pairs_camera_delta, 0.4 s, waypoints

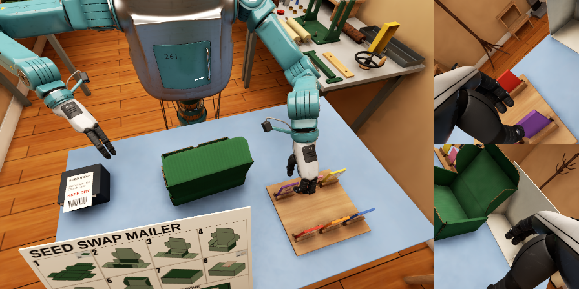R -327 -2 593, 15 68 72, 68 46 -57, 91, tips 15 -6 124, 21 99 125, 4 100 126. L 221 103 590, 0 57 82, -29 -79 55, 32, tips 15 -23 124, 21 -70 125, 4 -70 125. Base. Camera 667, 0 -57 -82

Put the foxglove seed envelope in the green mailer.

R: position x=+0 y=-1 z=+0 grip=-1 thumb thumb_x=+0 thumb_y=+0 thumb_z=+0 index index_x=+0 index_y=+0 index_z=+0 middle middle_x=+1 middle_y=-1 middle_z=+0 | L: position x=+0 y=+8 z=+11 grip=-1 thumb thumb_x=+0 thumb_y=-1 thumb_z=+0 index index_x=+0 index_y=-1 index_z=+0 | base forward=+0 left=+0 turn_left=+0.0
